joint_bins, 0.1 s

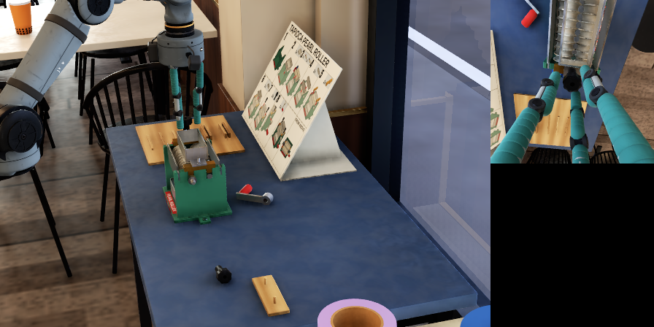R joints 20 -52 39 66 -26 89 -135, 580 183 178, -1 0 -100, -63 -78 0, 36. Torso joints 722. Base. Camera 317 -1519 880, 21 88 -43, 97 -24 -4

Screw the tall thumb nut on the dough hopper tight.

127 130 128 128 129 128 94 34 128 128 128 128
